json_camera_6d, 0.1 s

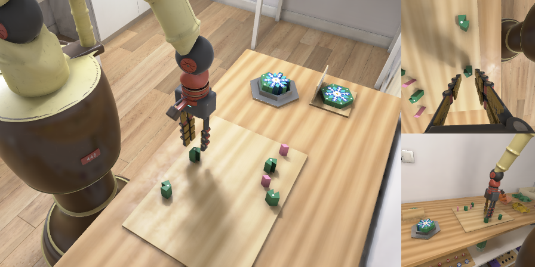R -11 19 914, 1 67 74, -82 -43 39, 37. Camera 773, 1 -68 -74
{"arm": {"position": [-0.011, 0.019, 0.914], "rotation": [-0.577, 0.608, -0.545, -0.817, -0.425, 0.390], "gripper": 0.037}}

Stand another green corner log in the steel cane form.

{"arm": {"position": [-0.016, 0.031, 0.916], "rotation": [-0.584, 0.599, -0.548, -0.812, -0.428, 0.397], "gripper": 0.037}}
